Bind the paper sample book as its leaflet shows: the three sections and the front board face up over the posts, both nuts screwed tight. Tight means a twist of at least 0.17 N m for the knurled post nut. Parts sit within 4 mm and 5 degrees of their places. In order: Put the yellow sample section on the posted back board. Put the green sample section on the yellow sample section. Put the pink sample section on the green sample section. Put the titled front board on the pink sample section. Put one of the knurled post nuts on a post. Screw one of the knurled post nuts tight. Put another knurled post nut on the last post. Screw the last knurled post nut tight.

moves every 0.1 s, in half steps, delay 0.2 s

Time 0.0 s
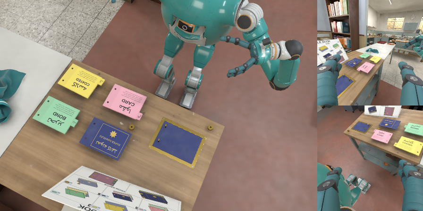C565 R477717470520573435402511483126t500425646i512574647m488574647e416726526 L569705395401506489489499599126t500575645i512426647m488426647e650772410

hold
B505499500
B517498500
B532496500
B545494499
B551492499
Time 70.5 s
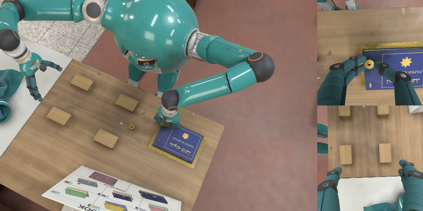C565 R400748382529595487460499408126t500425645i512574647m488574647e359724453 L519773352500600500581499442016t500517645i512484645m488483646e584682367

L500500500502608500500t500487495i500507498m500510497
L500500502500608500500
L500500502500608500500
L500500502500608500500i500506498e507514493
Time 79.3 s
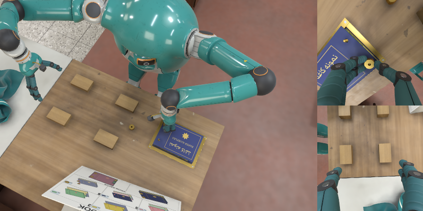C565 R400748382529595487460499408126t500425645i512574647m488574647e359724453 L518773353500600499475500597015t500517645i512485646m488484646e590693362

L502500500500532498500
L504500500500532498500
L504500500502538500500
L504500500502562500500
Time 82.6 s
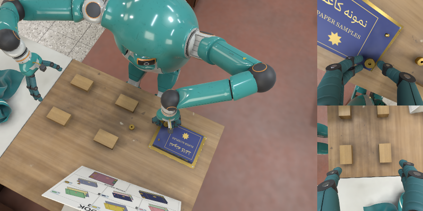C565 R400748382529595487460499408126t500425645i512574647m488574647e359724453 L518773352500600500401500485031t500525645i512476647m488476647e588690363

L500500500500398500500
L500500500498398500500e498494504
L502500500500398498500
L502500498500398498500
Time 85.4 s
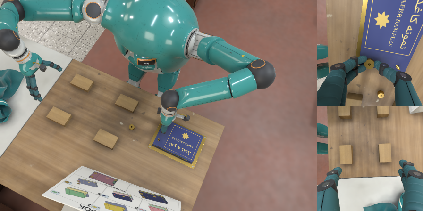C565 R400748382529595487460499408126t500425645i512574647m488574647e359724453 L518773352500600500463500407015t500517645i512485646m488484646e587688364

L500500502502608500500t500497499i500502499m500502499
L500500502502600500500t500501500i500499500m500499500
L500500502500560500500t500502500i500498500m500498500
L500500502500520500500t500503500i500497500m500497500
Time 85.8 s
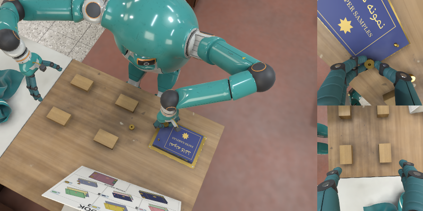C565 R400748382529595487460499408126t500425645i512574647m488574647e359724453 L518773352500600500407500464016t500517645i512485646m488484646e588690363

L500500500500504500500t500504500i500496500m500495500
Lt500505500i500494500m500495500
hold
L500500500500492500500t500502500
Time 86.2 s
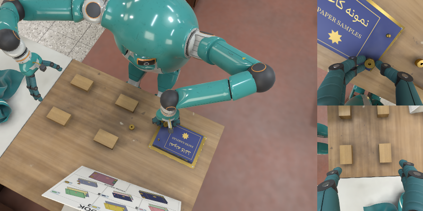C565 R400748382529595487460499408126t500425645i512574647m488574647e359724453 L518773353500600500400500490022t500521645i512481646m488481646e588690363

L500500500500454500500m500499500
L500500500500414500500e502498502
L500498498500396500500
L502498498500392500500m500499500
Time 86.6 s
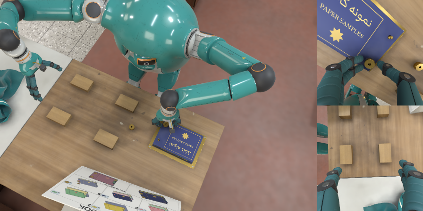C565 R400748382529595487460499408126t500425645i512574647m488574647e359724453 L518773352500600500403500476030t500524645i512477646m488477646e588690363

L500498498498392498500
L500500500498392498500e494492501
L500500500500392500500
L502500500500392500500
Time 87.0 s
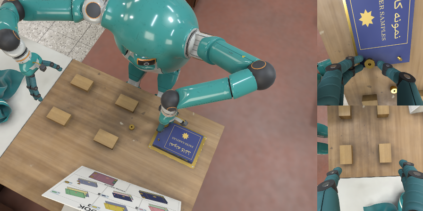C565 R400748382529595487460499408126t500425645i512574647m488574647e359724453 L518773352500600500451500413030t500524645i512477646m488477646e587688364

L502500500500392500500
L500500500500392500500
L500502500500392498500e491488505
L500502500500392498500t500496500i500503500m500503500
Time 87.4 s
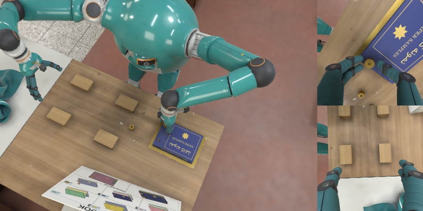C565 R400748382529595487460499408126t500425645i512574647m488574647e359724453 L518773352500600500530500405031t500524645i512476646m488476646e586685365

L500500500500392500500t500495500i500509500m500504500
L500500502498400500500t500495500i500504500m500504500
L500500502500438500500t500495500i500504500m500504500e496492504
L500500500500478500500t500495500i500504500m500504500
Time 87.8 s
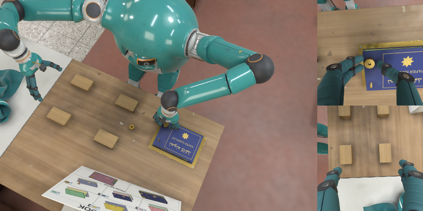C565 R400748382529595487460499408126t500425645i512574647m488574647e359724453 L518773352500600500591500458026t500522645i512479646m488478646e584682367

Lt500500499m500504501
Lt500498499i500499500m500499500
L500500500500508500500t500493497i500503498m500503498
L500500500500544500500t500484494i500509496m500509496
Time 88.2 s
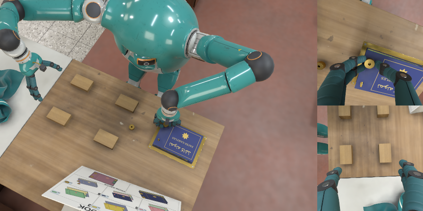C565 R400748382529595487460499408126t500425645i512574647m488574647e359724453 L518773352500600500599500485018t500519646i512483647m488483647e583681368

L498500498500582500500t500479491i500515495m500514495
L498500498500600500500t500480491i500515495
L498498498500604500500t500478489i500516493m500515494e513520489
L498500498502604502500t500477489i500517493m500516494
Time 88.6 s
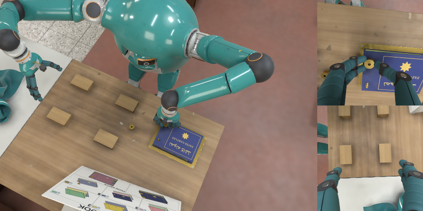C565 R400748382529595487461499408126t500425645i512574647m488574647e359724453 L518773352500600500589500454015t500517645i512484645m488484645e584682367

L498500498502602502500t500475488i500519492m500517493
L498498500500602500500
L498500500498600500500t500475487i500520491m500518492
L500500500500584500500
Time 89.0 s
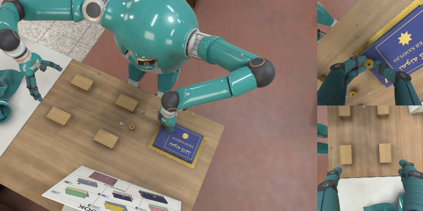C565 R400748382529595487460499408126t500425645i512574647m488574647e359724453 L518773352499600500530501405014t500515645i512484646m488485646e586686365

L500498500500566500500e507512495
L500500500500558500500
L500500500500558500500
L500498500500558500500
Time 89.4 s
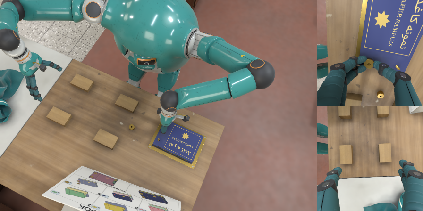C565 R400748382529595487460499408126t500425645i512574647m488574647e359724453 L518773352500600500467500406014t500515645i512484646m488485645e587688364

L500498500500556502500
L500500500500542502500
L500500500500528500500
L500498500500520500500
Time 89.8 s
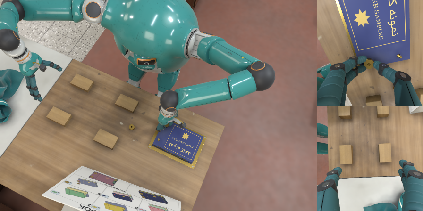C565 R400748382529595487460499408126t500425645i512574647m488574647e359724453 L518773352500600500431500428013t500515645i512484646m488485645e587689363

L500498500500520500500
L500500502500520500500
L500500502500520500500
L500498500500520500500
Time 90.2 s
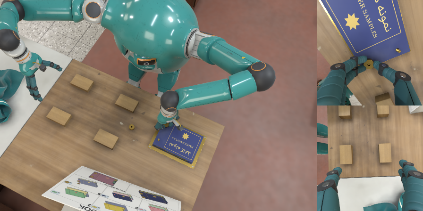C565 R400748382529595487460499408126t500425645i512574647m488574647e359724453 L518773352500600500419500441013t500515645i512485645m488484646e587689363

L500498500500520500500
L500500502500520500500
L500500502500520500500
L500498500500520500500
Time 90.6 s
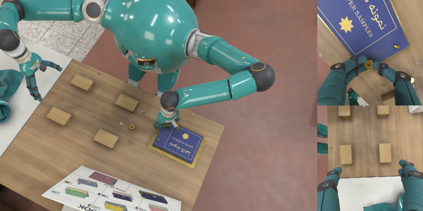C565 R400748382529595487460499408126t500425645i512574647m488574647e359724453 L518773352500600500412500453013t500515645i512485645m488484646e587689363

L500498500500520500500e504506498
L500500500500522500500
L500500500500496500500
hold
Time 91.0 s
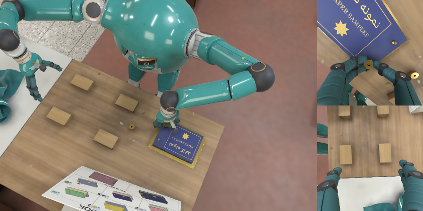C565 R400748382529595487461499408126t500425645i512574647m488574647e359724453 L518773352500600500406500466013t500515645i512485645m488484646e588690363

hold
Lm500520492
hold
R502500500t500505500i500495500m500495500 Lt500483492i500513495m500514495
R513504495500506500500t500512500i500488500m500488500 Lt500495498i500504499m500504499
R527508491500512500500t500512500m500488500 L500496500t500501500i500499500m500499500
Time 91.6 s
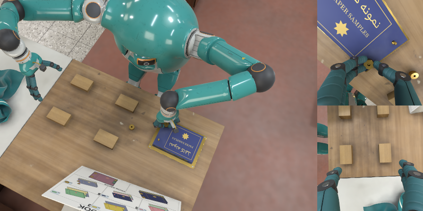C565 R400748382529595487460499408126t500425645i512574647m488574647e359724453 L518773352500600500407500464013t500515644i512486645m488484646e587690363

R544512484500520500500t500510500i500490500m500489500 L500488500t500502500i500498500m500498500
R556516480500526502500t500507500i500490500m500489500 L502476500t500503500i500497500m500497500
R563516478500530502500t500505500i500489500m500489500 L513460495498500500500t500504500i500496500m500496500
R565516478500530500500t500505500i500490500m500489500 L529454489496500500500t500511500i500489500m500490500
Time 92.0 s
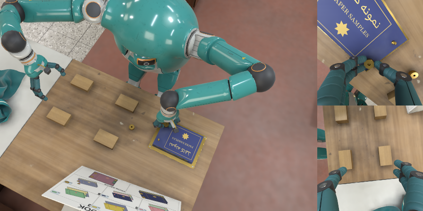C565 R406749380527595484452499412106t500438646i512561647m488561647e360725450 L518772352500600500407500464018t500518645i512483646m488482646e588690363

R565516478500530500500t500506500i500490500m500489500 L554458479492500497500
R565518478500530502500t500507500i500489500m500489500 L575464471488500497500t500508500i500492500
R565518476500530502500t500508500i500489500m500489500 L588468469486500497500i500496501
R565518476500530500500t500509500i500489500m500488500 L590470467486500495500
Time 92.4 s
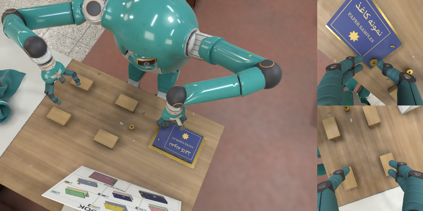C565 R420753375522595478434498425087t500445646i512549647m488548647e362727439 L524763349501600496406499465034t500526645i512475646m488474646e596692367

R563518478500530500500t500509500i500488500m500488500 L590470465486500495500
R563516478500530502500t500509500i500489500m500495500 L590468465484500494500
R565516476500530502500t500508500i500494500m500495500 L592468465484500494500
R567518477500530500500t500511500i500496500m500497500 L592468465486500495500e539562532
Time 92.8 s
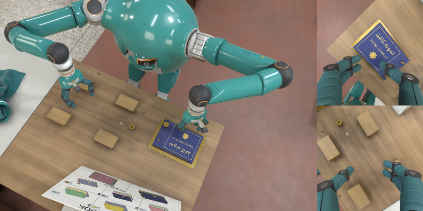C565 R434757370515595474419497442064t500455646i512536647m488535647e368729425 L544756341503599486406497465041t500530645i512471647m488472646e613705375

R565518476500530500500t500501499i500497499 L590468467486500495500e531554531
R565516478502530502500t500508498i500492498m500491498 L584470468486500495500e523546526
R565516476506530501500t500505500i500500499m500499500e558474442 L563478474488500497500e516532520
R565518474510532499500t500507499i500496499m500495499e560472446 L542486484492500497500e511514515
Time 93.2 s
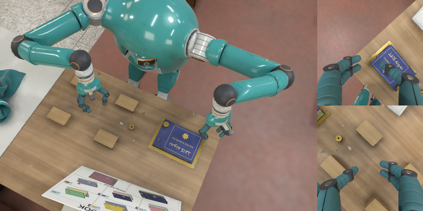C565 R448761364507595471408496462048t500465646i512529647m488530647e378730409 L564749334505597475406496465041t500530645i512471647m488472646e622720382

R563518476516532498500t500514497i500492498m500492498e566480448 L521494492
R563518476521532496500t500501500i500503500m500503500e569476453
R563518474519532496500i500505501m500505501e569482459
R563518474519532496500t500494502
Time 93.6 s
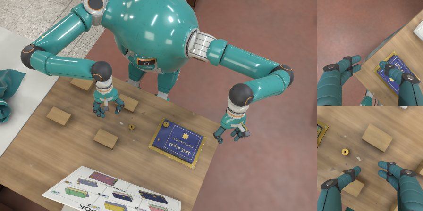C565 R462765359501597478401497485035t500472644i512524645m488524646e392725396 L574745330506595470406495466041t500530645i512471647m488472646e625725386

R563516476521532496500
R559518478518530498500
R544514482512522497500
R529508489508514499500
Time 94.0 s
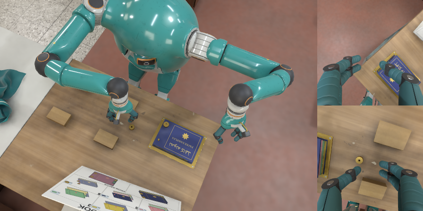C565 R476769354499600493401500510041t500470645i512528646m488528647e408723387 L574745329507595470406496466041t500530645i512471647m488472646e625725386

R513504495504506498500
R504500498
R500500500
hold
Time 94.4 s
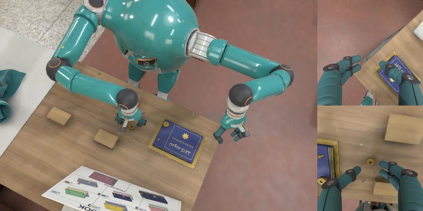C565 R483771351500600500402500522042t500470645i512529646m488529647e416725384 L574745329507595470406496466041t500530645i512471647m488472646e625725386

R500502500t500503500i500497500m500497500
R500510498t500506499i500496499m500495499
R500520496t500503500i500497500m500497500
R500530496t500507498i500495499m500495499
R500534496t500512496i500490498m500490497
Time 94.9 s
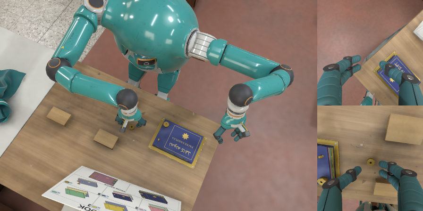C565 R483772351500600500402500522037t500473645i512527646m488527647e416725384 L574745329507595470406496466041t500530645i512471647m488472646e625725386

R500530498t500498501i500500501m500501501
R500524500i500503501m500504501
R500518500m500506502
R500512500
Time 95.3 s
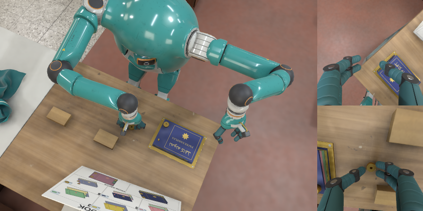C565 R483778351500600500402500522022t500481643i512520645m488520645e416729384 L574745329507595470406496466041t500530645i512471647m488472646e625725386

Rt500499500
hold
hold
R500500502t500501500m500499500
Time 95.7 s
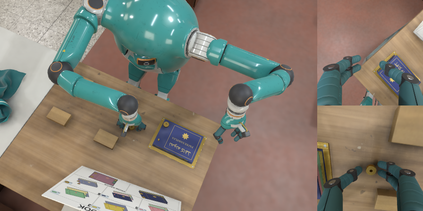C565 R483781351500600500402500522035t500473646i512525646m488525647e416730384 L574745329507595470406496466041t500530645i512471647m488472646e625725386

Rt500505499i500498500m500496499
Rt500504500i500497500m500496500
Rt500511500i500489500m500489500
Rt500502500i500499500m500499500
Rt500507498i500495499m500494499
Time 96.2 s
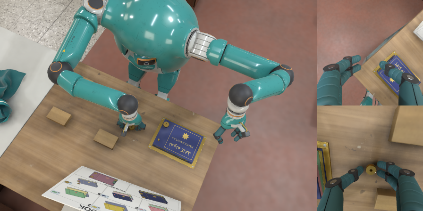C565 R483781351500600500402500522029t500477645i512523646m488522647e416730384 L574745329507595470406496466041t500530645i512471647m488472646e625725386

Rt500501500i500495500m500499500
Rt500499500i500496500m500499500
Ri500496501
Rt500502499i500500499m500498499
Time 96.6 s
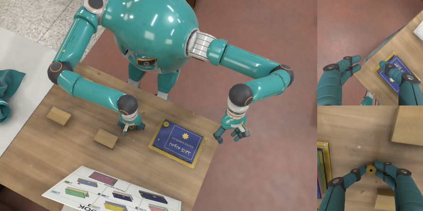C565 R483781351500600500402500522019t500482645i512517646m488518647e416730384 L574745329507595470406496466041t500530645i512471647m488472646e625725386

Rt500508498i500496498m500494498
Rt500510497i500495498m500493498
Rt500507498
R500498500t500507498m500493498
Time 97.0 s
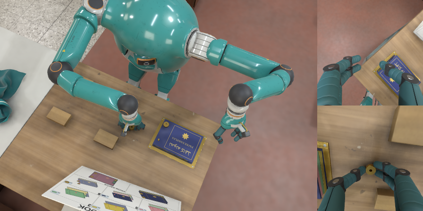C565 R483781351500600500402500522017t500482645i512515646m488517646e416730384 L574745329507595470406496466041t500530645i512471647m488472646e625725386

R500488500i500494498
R500476498t500508497m500492497
R504456498i500494498
R510442497500496500500t500509497m500491497
